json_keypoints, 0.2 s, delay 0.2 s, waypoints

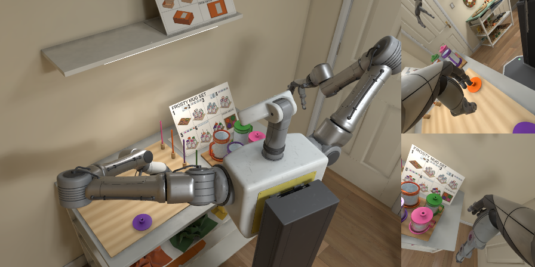R 489 -464 387, 0 0 -100, 100 0 0, 104, tips 9 -10 133, 25 112 135, 7 113 135, -11 113 131. L 440 261 164, 3 -4 -100, 3 100 -4, 45, tips 14 -20 134, 26 -81 135, 7 -82 135, -11 -43 71. Base. Camera -547 536 1320, 69 -33 -64, -42 -91 1
{"right": {"points": [489.2, -464.3, 506.6, 427.1, -464.0, 386.8, 550.8, -464.0, 386.5], "thumb": [8.8, -9.9, 133.1], "index": [24.9, 112.2, 134.9], "middle": [6.5, 112.7, 135.3], "ring": [-11.4, 113.1, 131.3]}, "left": {"points": [436.3, 265.5, 283.6, 441.1, 293.4, 162.5, 439.0, 228.5, 164.9], "thumb": [13.6, -20.1, 134.1], "index": [25.6, -81.1, 135.1], "middle": [6.8, -81.6, 135.1], "ring": [-10.7, -43.5, 71.3]}, "base": [0.0, 0.0, 0.000]}

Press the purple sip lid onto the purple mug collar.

{"right": {"points": [489.0, -463.7, 506.8, 427.0, -463.6, 386.9, 550.7, -463.6, 386.8]}, "left": {"points": [392.3, 378.7, 231.1, 396.6, 406.5, 109.9, 392.9, 341.4, 112.5], "thumb": [13.5, -19.8, 134.1], "middle": [6.7, -81.6, 135.0], "ring": [-10.7, -43.5, 71.4]}, "base": [-0.1, -0.9, 0.000]}
